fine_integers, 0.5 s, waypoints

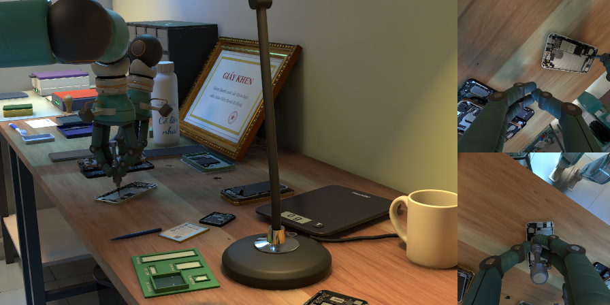R 496 -105 67, 0 0 -100, -56 83 0, 4, tips 0 -11 145, 12 10 146, -12 11 145. L 555 29 49, -29 -12 -95, -70 -65 29, 0, tips 0 4 145, 12 -4 146, -12 -5 146. Base. Camera 172 -1256 391, 43 87 -25, 90 -45 -2
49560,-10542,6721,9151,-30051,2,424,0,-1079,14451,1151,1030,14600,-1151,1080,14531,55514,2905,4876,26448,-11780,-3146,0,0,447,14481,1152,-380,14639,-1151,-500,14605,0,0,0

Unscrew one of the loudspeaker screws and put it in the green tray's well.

49560,-10542,6321,9149,-30050,2,0,0,886,13393,1152,-651,13812,-1152,-679,13745,55488,2976,4936,26469,-11804,-3115,0,0,224,14378,1151,-145,14532,-1151,-402,14571,54,1,2
